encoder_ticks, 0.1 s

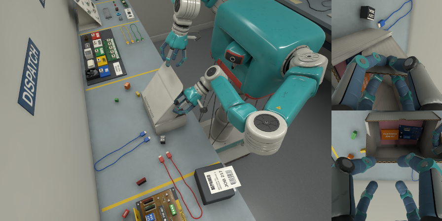R joints 121 35 -85 97 106 -83 41, 422 -17 288, 28 -3 -96, 69 70 17, 46, tips 0 -30 123, 30 0 123, 0 29 123, -30 0 123. L joints 81 48 -83 133 -150 92 148, 464 129 147, 79 -2 -61, 46 68 57, 1, tips 0 7 123, 9 0 122, 0 -7 123, -8 0 121. Torso joints 461. Base. Camera 633 545 761, -17 -56 -81, -93 35 -5
3421,2450,1084,3156,3253,1103,2516,46,0,-30,123,30,0,123,0,29,123,-30,0,123,2969,2590,1104,3560,340,3098,3728,1,0,7,123,9,0,122,0,-7,123,-8,0,121,461,0,0,2048

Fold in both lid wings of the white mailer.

3406,2389,1074,3117,3207,1140,2543,47,0,-30,123,30,0,123,0,30,123,-30,0,123,2970,2590,1100,3556,342,3095,3721,0,-1,-9,113,3,1,118,-4,14,108,7,1,112,461,0,0,2048
